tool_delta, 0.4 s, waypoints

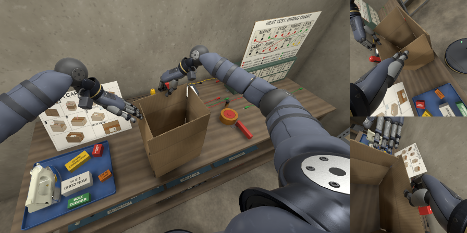R -30 460 557, -8 100 2, -99 -8 13, 0, tips 25 54 118, 20 69 124, 5 47 125, -12 54 122, -28 87 110. L -225 439 362, -27 95 -14, -85 -30 -44, 28, tips 55 -104 75, 27 -143 97, 5 -150 106, -18 -145 97, -40 -123 85. Base. Head -28 48. Camera 781, 0 74 67, 100 0 0

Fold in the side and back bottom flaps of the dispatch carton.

R501501499500500501500t495519487i500492498m500487492r500500500l501500500 L502478499497500501503t500500500i500500500m500493493r500500500l500500500 B500500500
